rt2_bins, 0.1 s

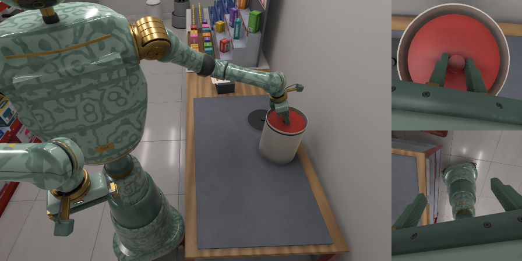R 409 -39 445, 0 0 -100, 0 -100 0, 110. L 176 751 233, 23 38 -90, 85 -53 -1, 29. Base. Camera 735 101 982, -64 25 -72, 39 92 -4

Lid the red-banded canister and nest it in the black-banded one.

0 128 128 128 128 128 128 0 128 128 126 127 128 128 255 128 128 128
